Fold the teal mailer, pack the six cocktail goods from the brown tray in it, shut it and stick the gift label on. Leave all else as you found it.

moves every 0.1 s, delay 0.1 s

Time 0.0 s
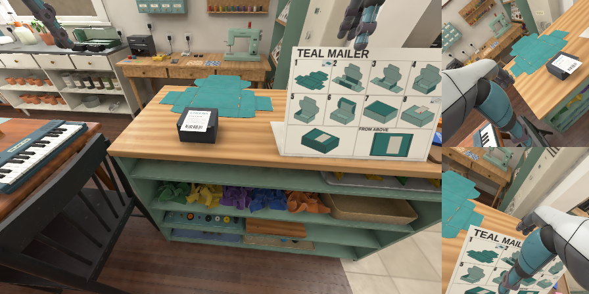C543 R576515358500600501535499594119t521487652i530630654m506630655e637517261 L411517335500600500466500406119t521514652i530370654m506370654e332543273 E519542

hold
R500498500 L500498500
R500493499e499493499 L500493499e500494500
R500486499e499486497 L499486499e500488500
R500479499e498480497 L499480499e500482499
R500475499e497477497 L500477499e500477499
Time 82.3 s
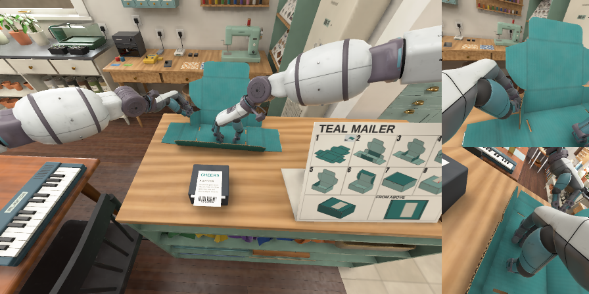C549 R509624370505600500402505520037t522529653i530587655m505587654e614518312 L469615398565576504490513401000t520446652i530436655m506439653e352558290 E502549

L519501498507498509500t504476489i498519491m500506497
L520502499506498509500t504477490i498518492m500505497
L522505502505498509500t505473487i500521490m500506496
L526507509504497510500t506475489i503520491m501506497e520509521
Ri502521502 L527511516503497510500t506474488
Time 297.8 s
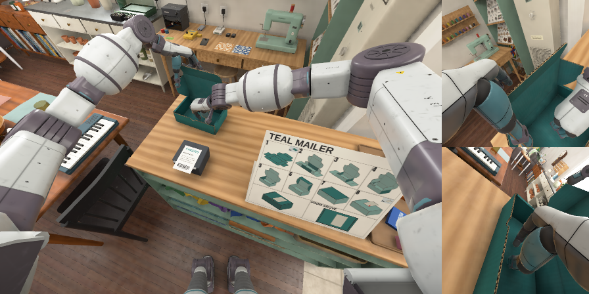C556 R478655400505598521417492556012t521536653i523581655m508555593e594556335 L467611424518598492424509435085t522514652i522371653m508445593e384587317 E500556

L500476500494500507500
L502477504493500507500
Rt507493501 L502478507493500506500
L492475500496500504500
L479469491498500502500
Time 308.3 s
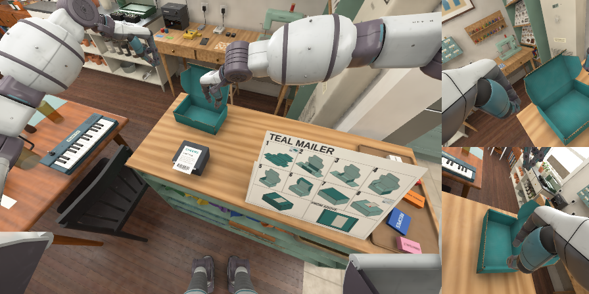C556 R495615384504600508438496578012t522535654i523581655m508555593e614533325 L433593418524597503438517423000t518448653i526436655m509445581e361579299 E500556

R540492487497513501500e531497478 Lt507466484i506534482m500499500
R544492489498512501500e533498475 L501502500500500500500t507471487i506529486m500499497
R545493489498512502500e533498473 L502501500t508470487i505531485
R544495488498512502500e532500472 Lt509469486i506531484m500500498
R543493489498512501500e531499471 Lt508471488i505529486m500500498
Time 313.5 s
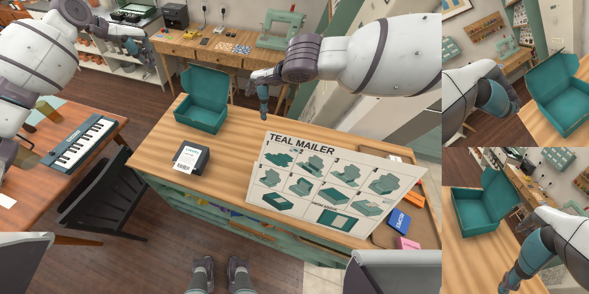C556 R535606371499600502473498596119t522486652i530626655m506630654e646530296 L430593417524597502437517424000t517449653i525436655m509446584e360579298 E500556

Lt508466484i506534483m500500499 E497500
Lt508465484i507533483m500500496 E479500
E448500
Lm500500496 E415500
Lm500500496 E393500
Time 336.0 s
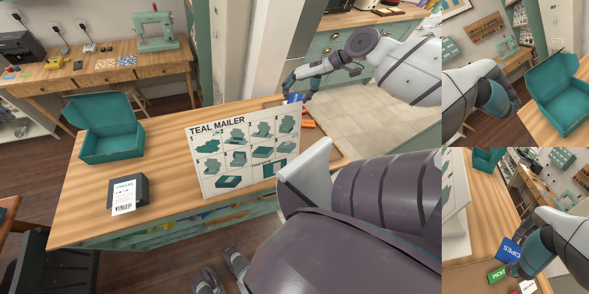C556 R579614390498600500410498543050t520520653i529589655m505589655e661563285 L334594342519597515493517402000t516447652i526438654m509444579e347579204 E464556

R444498499501510501500e493487526
R443499495501509501500e491488528
R443500492501509500500e490489529
R444499489501510500500
R445502485500510500500
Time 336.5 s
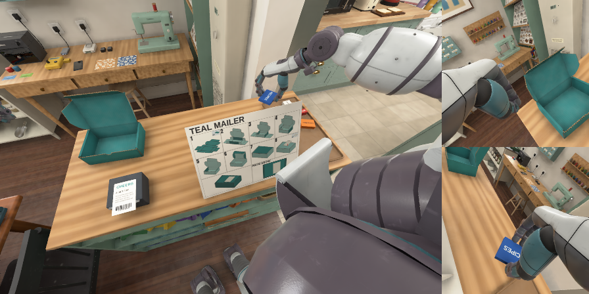C556 R549612391498600501419498558050t520519653i529589655m505589655e656555301 L334593342518597516493517402000t516447652i526438654m509444578e347579204 E464556

R444500484500509501500
R445501483500509500500
R446503483500510500500
R445502483501510500500
R445502483501509500500t501518498i500489498
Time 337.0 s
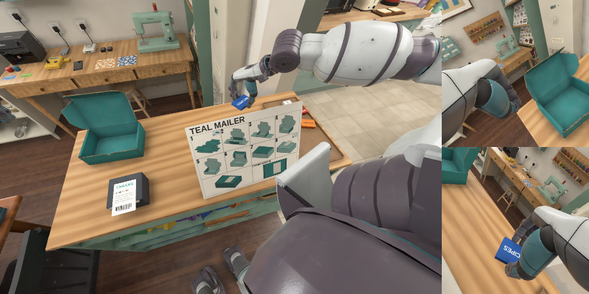C556 R520613383499600500431499572050t520519653i529589655m505589655e646545323 L334593342519597516493517402000t516447652i526438654m509444578e347579204 E464556

R445501483500509500500e451474552
R446502483500510500500e446473551
R446501484501510500500m501494499e439474549
R445503483500510500500e432479547
R445502484500510500500t501516498i500490498e429482542
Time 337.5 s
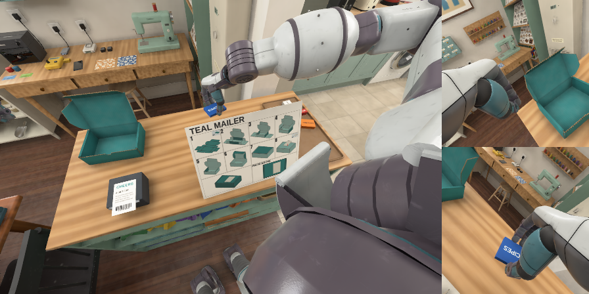C556 R491614375499600501444499583050t520519653i529589655m506589655e619532350 L334593342518597516493517402000t516447652i526438654m509444578e347579204 E464556

R445501484500509500500m500494498e426486536
R446502483500509500500t501515498i500491498e424489530
R446504483500510499500t501514498m500495498e421493526
R445502484500510500500e422495520
R445502484500509500500t502516498e424497514
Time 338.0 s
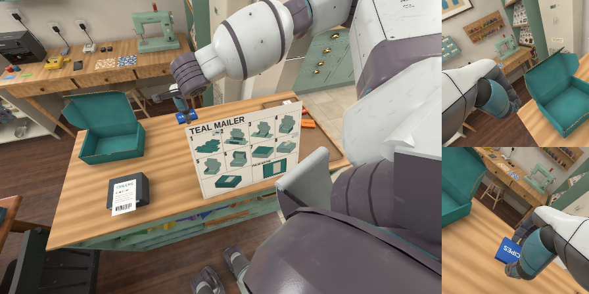C556 R462615367499600500460499592050t520519653i530589655m506589655e580525369 L334594342519597515493517402000t516447652i526438654m509444579e347579204 E464556

R446503484500509500500t502518498i500490498m500494499e425500508
R446502484501509500500t502520497i500489498e426501503
R446503484501509500500e428503499
R446504484500507500500t502519497e432505495
R446504484500504500500t501517497e438506492
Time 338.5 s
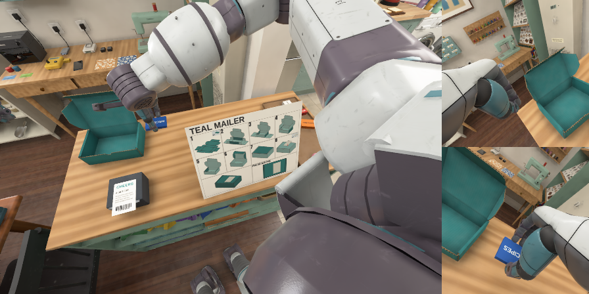C556 R432617359500600500477499597050t521520653i530589655m506590655e540525374 L334594342519597516493517402000t515447652i526438654m509444579e347579204 E464556

R445503485i500489498e442506489
R446505486t501516498i500490498e445507487
R446505487e447508485
R445505488t502517498e449510483
R445507490e451511481
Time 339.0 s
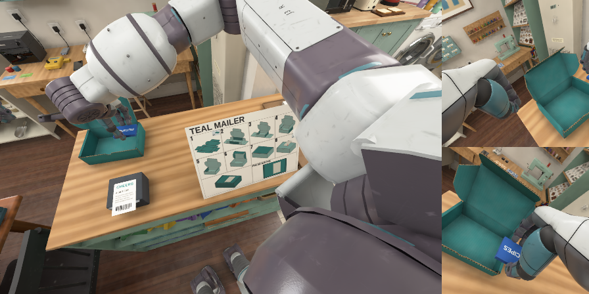C556 R403619352500600500481500598050t521519653i530589655m506590655e509528368 L334594342519597516493517402000t515447652i526438654m509444578e347579204 E464556

R446510493e453513479
R447514499e457516478
R451521506e462520479
R464533514e472525483
R477544518e482530488
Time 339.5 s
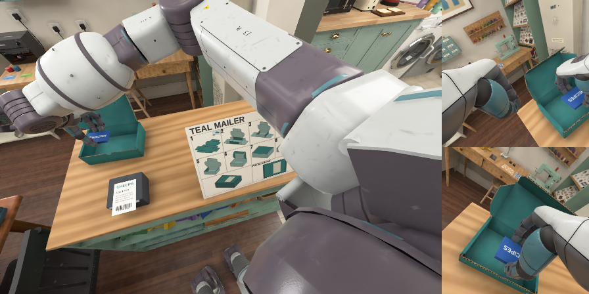C556 R375626350501600500481500598050t521519653i530590655m506589655e485536357 L334593342519597516493517402000t515447652i526438654m509444578e347579204 E464556

R488546515e489530492
R494544509e492528493
R498536505e496523495
R500527502501500501500e498517496
R502519501e499512498
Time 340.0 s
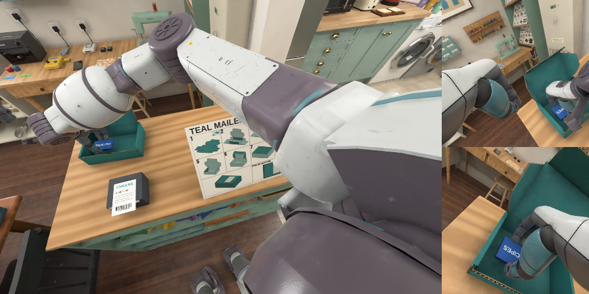C556 R367648355500600500481500598050t521519653i530590655m506589655e477551352 L334594342519597516493517402000t515447652i526438654m509444578e347579204 E464556

R501514500e499509499
R500507501e500504500
hold
hold
R501500500
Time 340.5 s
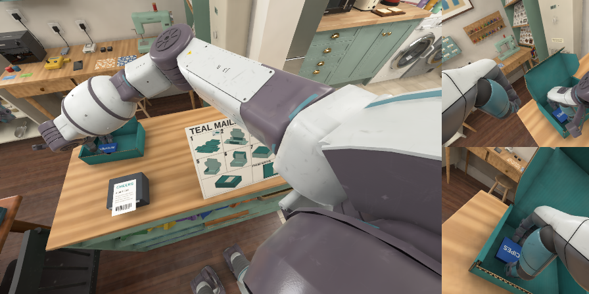C556 R367654355500600500481500598050t521520653i530590655m506589655e477554351 L334593342519597516493517402000t515447652i526438654m509444578e347579204 E464556

hold
R500502500
R500503500
R500504500
R500504501
R500504500
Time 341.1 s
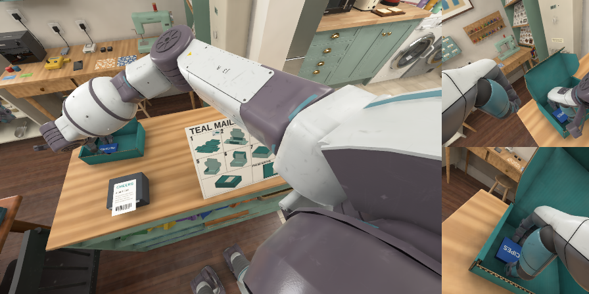C556 R367655355500600500481500598050t521520653i530590655m506589655e477555351 L334594342519597516493517402000t515447652i526438654m509444578e347579204 E464556

R500500500
hold
hold
hold
hold
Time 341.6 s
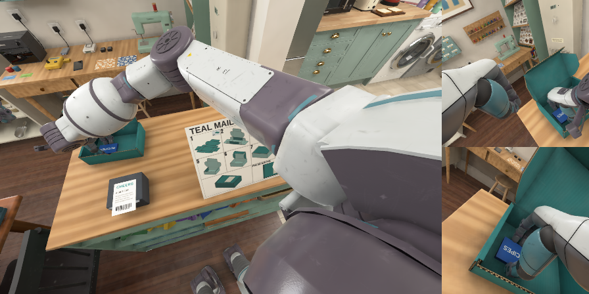C556 R367656355500600501481499598050t521519653i530589655m506589655e477555351 L334594342519597516493517402000t515447652i526438654m509444578e347579204 E464556

Lt510468485
Rt500515498m500495498
Rt500507499i500496499m500498499
Rt500499500i500501500m500501500
R501500500
Ri500501500m500501500
R500500500t500499500i500501500m500501500
Rt500499500i500502500m500502500
Rt500495500i500506500m500506500
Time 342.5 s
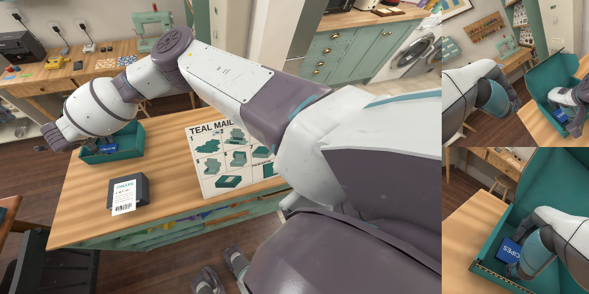C556 R367656355500600501481499598054t521517653i530591655m506591655e477555351 L334593342519597516493517402000t515447652i526438654m509444578e347579204 E464556

Ri500508500m500509500
Rt500497500
Rt500501500
Rt500503500
hold
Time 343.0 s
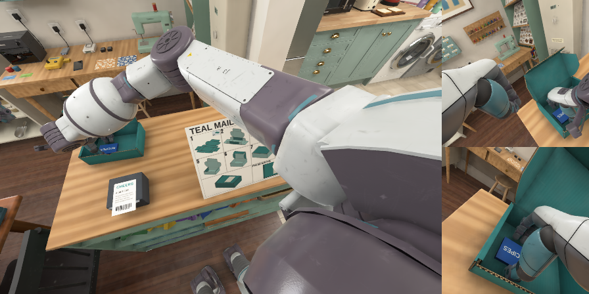C556 R367656355500600500481499598065t521514653i530599655m506600655e477555351 L334593342519597516493517402000t515447652i526438654m509444578e347579204 E464556

Rt500502500
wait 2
R500488500
R501474500
R502459499e506474508
R505452496e508469508
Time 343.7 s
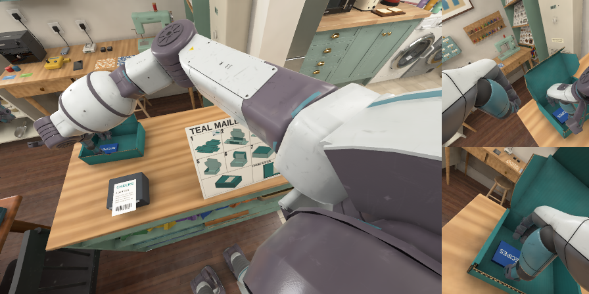C556 R368648355500600501481499598064t521516653i530599655m506600655e478553352 L334593342519597516493517402000t515447652i526438654m509444578e347579204 E464556

R510449490e511467509
R517451486e515468510
R530462487e523473515
R542474492e533479520
R551484502e541484522
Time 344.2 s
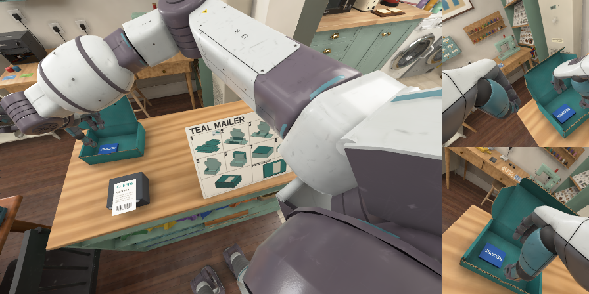C556 R378625350499600501481499598064t521516653i530599655m506600655e486537358 L334594342519597516493517402000t515447652i526438654m509444578e347579205 E464556

R554490511t500498500i500502500m500501500e546487522
R554493516t500496500i500505500m500504500e549489521
R554498517e550493519
R554499519e552494517
R553498521e554494514
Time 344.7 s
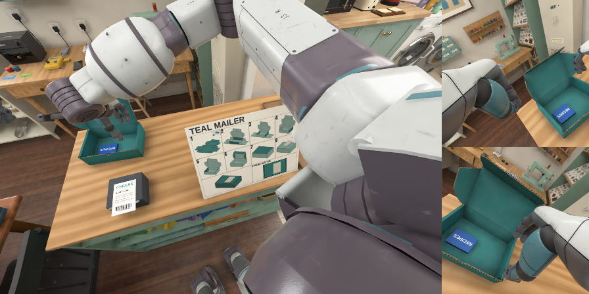C556 R406620356499600501481499598071t521513653i530604655m506604655e510530369 L334594342519597516493517402000t515447652i526438654m509444578e347579204 E464556

R553499522499501499500e554495511
R553500522e554496509
R553501522500502499500e554497506
R552501521500502499500e556498504
R552499521500503500500e556498500
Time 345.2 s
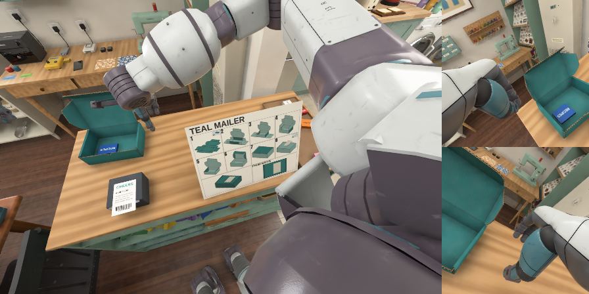C556 R434620367499600501483499598072t521512653i530604655m506604655e540528374 L334594342519597516493517402000t515447652i526438654m509444579e347579204 E464556

R552501521499503499500e556500498
R552500521499503499500e556500496
R553500520e556500492
R553501520500502500500e558502489
R553500520500503500500e558503486
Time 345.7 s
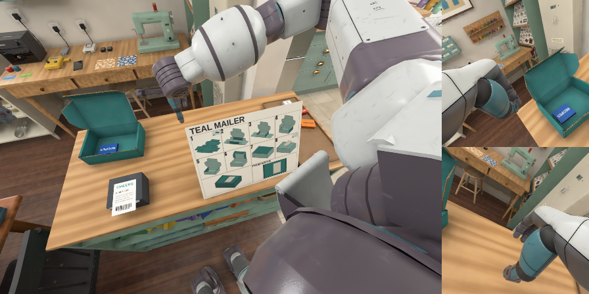C556 R462620377500600500487500599072t521512653i530604655m506604655e570528372 L334594342519597516493517402000t515447652i526438654m509444579e347579204 E464556

R553501519500503500500e557505483
R553501519500503499500e556507480
R553500518500503499500e556507477
R553500518e555508474
R553501518500502500500e554510471
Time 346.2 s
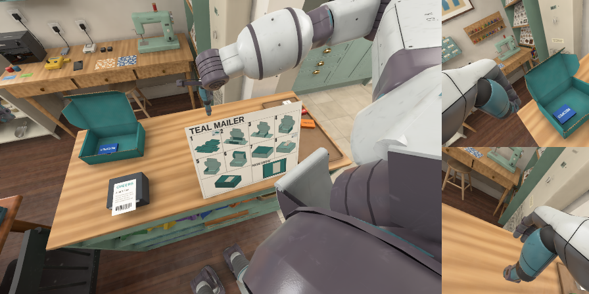C556 R490621387500600500492500600072t521512653i530604655m506604655e600530362 L334594342519597516493517402000t515447652i526438654m509444578e347579204 E464556

R553500518500503500500e552512468
R553500518500503500500e550513465
R554502517500503500500e547514463
R554501517500503500500
R554501516
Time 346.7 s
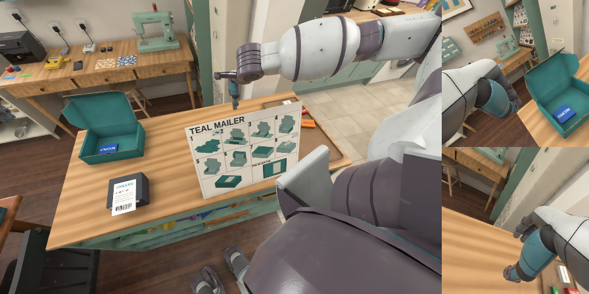C556 R519621396499600500496500600072t521512653i530604655m506604655e627537344 L334593342519597516493517402000t515447652i526438654m509444578e347579204 E464556

R554501516500502500500
R554500515500503500500
R554500514500503499500
R554500513500503500500e528517461
R555500511500503500500e526517458
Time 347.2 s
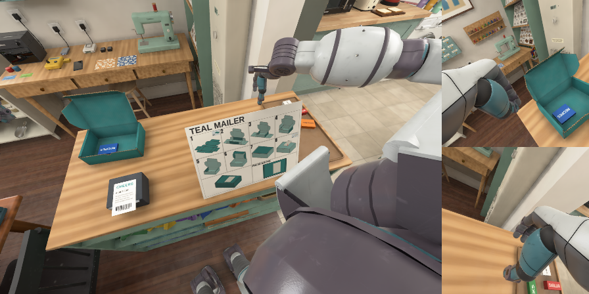C556 R548621404500600500501500600072t521512653i530604655m506604655e646545322 L334593342519597516493517402000t515447652i526438654m509444578e347579204 E464556

R556500509501502500500e522518458
R556498507501503500500e520514459
R556501502e517513460
R555498499500502500500e516513458
R556499494500503499500
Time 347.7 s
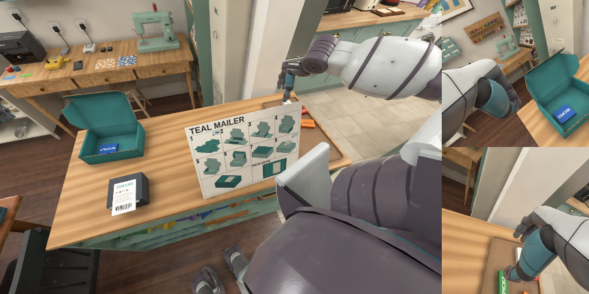C556 R578621407499600500505500600072t521512653i530604655m506604655e657553300 L334593342518597516493518402000t515447652i526438654m509444578e347579204 E464556

R554497487
R551498480500503500500e512510451
R548506475500502500500e510511450
R543516475e507509454
R534530479e504506465
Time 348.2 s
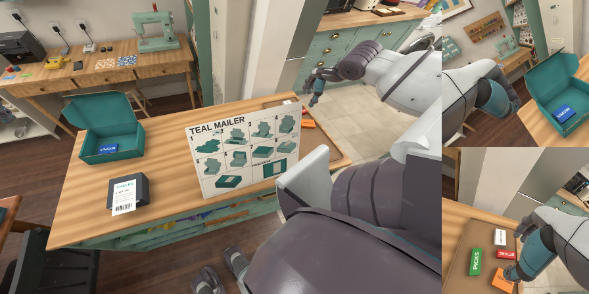C556 R605622397500600500509500600072t521512653i530604655m506604655e663559275 L334594342519597516493517402000t515447652i526438654m509444579e347580204 E464556

R524542486e501507479
R513541493e500506491
R505533497e499505499
R501518499e499503501
R500506499
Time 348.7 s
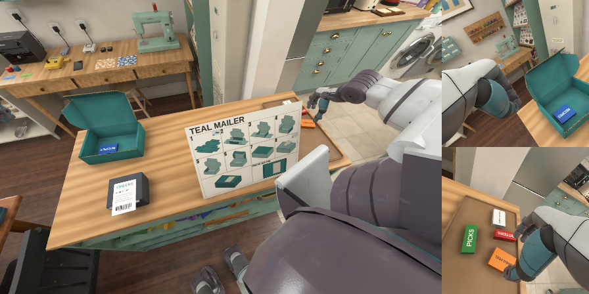C556 R614640391500600500509500600072t521512653i530604655m506604655e664562264 L334593342519597516493517402000t515447652i526438654m509444578e347579204 E464556

hold
hold
R498511497501501500500
R496521494502502500500
R496524495503502500500e498513495
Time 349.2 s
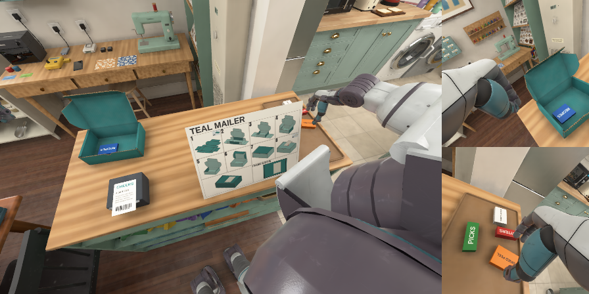C556 R614643390500600501510499600072t521512653i530604655m506604655e664563264 L334593342519597516493517402000t515447652i526438654m509444578e347579204 E464556

R498522497e498512497
R500519499e498509500
R500516500e498507502
R500512500
R500509500
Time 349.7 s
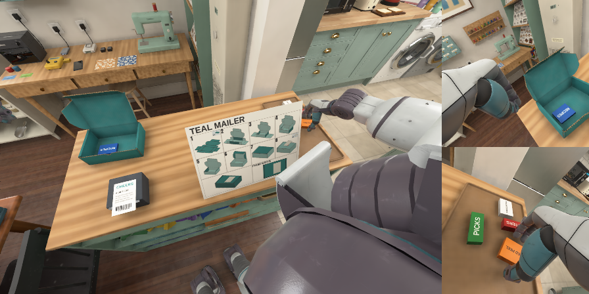C556 R613653390500600503511497599072t521512653i530604655m506604655e663568263 L334594342519597516493517402000t515447652i526438654m509444579e347579204 E464556

hold
hold
R500501500
Rt500504500i500497500m500496500
Rt500508500i500493500m500493500
Rt500511500i500490500m500490500
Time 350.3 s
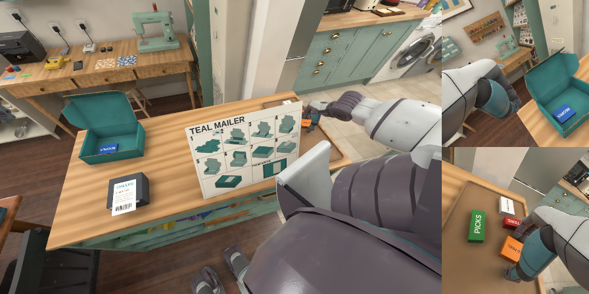C556 R613655390500600503511497599070t521512653i530603655m506602655e663569264 L334593342519597516493517402000t515447652i526438654m509444578e347579204 E464556

Rt500512500i500489500m500489500
Rt500511500i500489500m500493500
Rt500509500i500495500m500494500
Rt500498500i500499500m500496500
Rt501507499i500495499m500497499
Rt502516497i499489498m500495498
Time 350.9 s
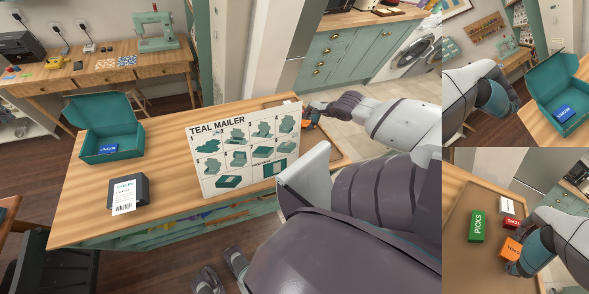C556 R613655390500600503511497599048t521522654i530590655m506590655e663568264 L334594342519597516493517402000t515447652i526438654m509444578e347579204 E464556

Rt502524495i499485496m500493497
R500499501
R500495501t502525495i500484497m500491498
R500488501t502524495i500484497
R500480500
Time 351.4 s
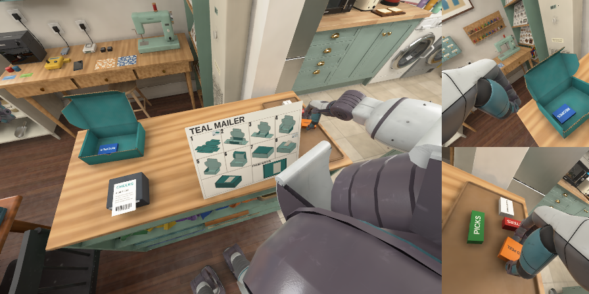C556 R613654390500600503511497599044t521524653i530588654m505588654e663568264 L334593342519597516493517402000t515447652i526438654m509444578e347579204 E464556

R500481499
R500490499
Rt501522496i500486497m501493498
hold
Rt501521496i500487497
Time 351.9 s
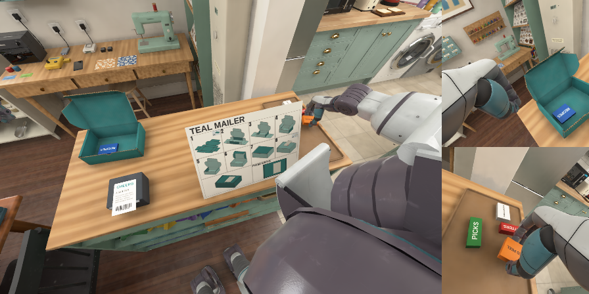C556 R613648390500600503511497599044t521524653i530588655m506588654e664565263 L334593342519597516493517402000t515447652i526438654m509444579e347579204 E464556

R500490501t502520496e500501498
R499471501i499488497m500494498e501496496
R497455502t502519496e502490498
R495448504e502487503
R491447509t501520496e502488509
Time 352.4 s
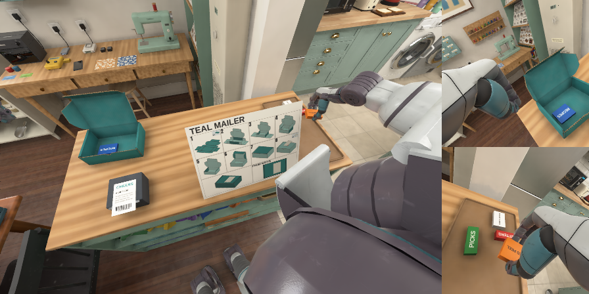C556 R612634390500600503511497599044t521524653i530588655m506588654e664564262 L334593342519597516493517402000t515447652i526438654m509444579e347579204 E464556

R487448514499499500500t502521496i500487497m500493498e500490518
R481452519499498500500t502522495i500486497e498491527
R475458524499498499500t502523495e496491537
R469465530500498499500e494489545
R465474534500498500500t501522496e491488550
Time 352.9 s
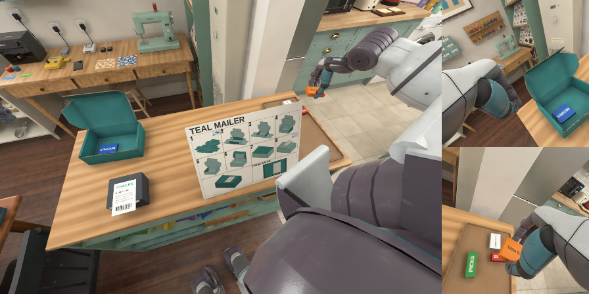C556 R602609400500600503509497600044t521524653i530588655m506588654e664559272 L334593342519597516493517402000t515447652i526438654m509444578e347579204 E464556

R461483535500497500500e488486552
R456489532e485487552
R451492526500498500500e483485550
R448495517500497500500t502521496i500487497e483486544
R446497508e483487539
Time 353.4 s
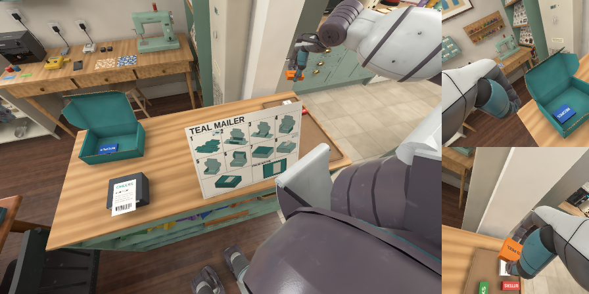C556 R580602416500600502505498600044t521524653i530588655m506588654e657551299 L334594342519597516493517402000t515447652i526438654m509444579e347579204 E464556

R445499500500498500500
R445499495500497500500
R445500491
R446502487500498500500
R446502484500497500500
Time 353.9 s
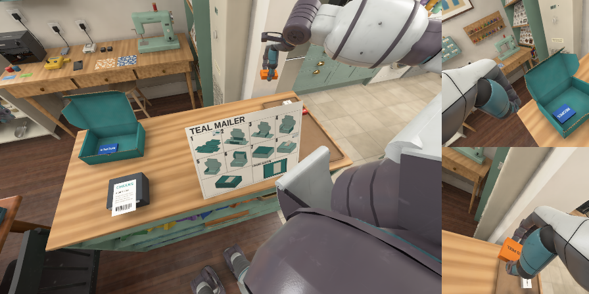C556 R551601415500600502501498600044t521524653i530588655m506588654e648544319 L334593342519597516493517402000t515447652i526438654m509444578e347579204 E464556

R447502482500497500500
R448503480499498500500
R449503479499498500500e473488531
R449503478500497501500e468486531
R449503477500497500500
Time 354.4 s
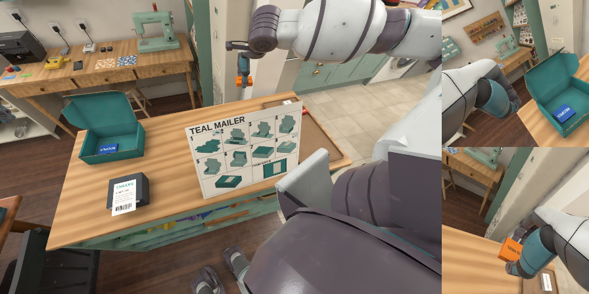C556 R523603405500600502496498600044t521524653i530588655m506588654e635539337 L334593342519597516493517402000t515447652i526438654m509444579e347579204 E464556

R450505476499498500500
R449504477499498500500
R449504477499497500500
R449505477e453489530
R449505477500498500500e451489528
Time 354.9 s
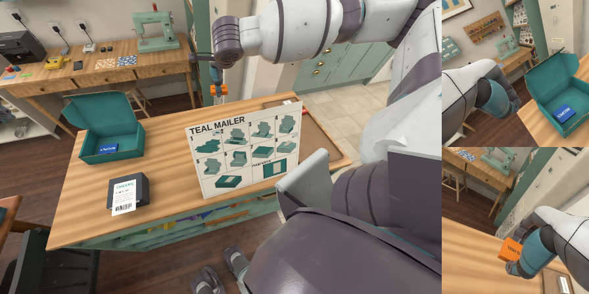C556 R495605393500600501491499600044t521524653i530588655m506588654e615533353 L334593342519597516493517402000t515447652i526438654m509444579e347579204 E464556

R449504477500497500500e449491525
R450505477e448494523
R450506477499498500500e446495521
R449506478499497500500e445497518
R448504478500497501500e444497515
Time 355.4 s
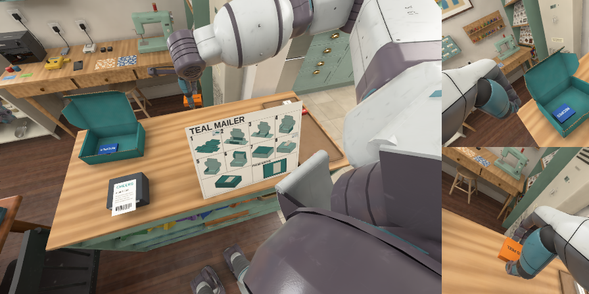C556 R468608381500600500488500599044t521524653i530588655m506588654e587529367 L334594342519597515493517402000t515447652i526438654m509444579e347579204 E464556

R450506477500498501500e443499512
R450508477500498500500e443502510
R449505478500497500500e443502506
R449506477e443503503
R450507478500498501500e444504501
